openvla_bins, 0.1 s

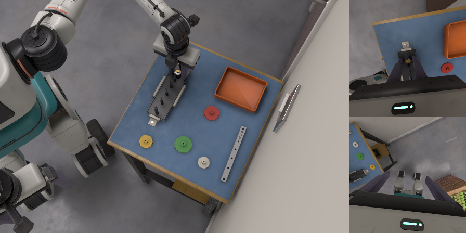R -302 187 843, 3 31 95, -85 51 -14, 128. L 10 -143 1223, 3 32 95, 89 43 -17, 34. Base. Camera 1950, -3 -31 -95

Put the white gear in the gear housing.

128 128 128 128 128 128 255 128 126 123 128 128 128 68 128 128 128
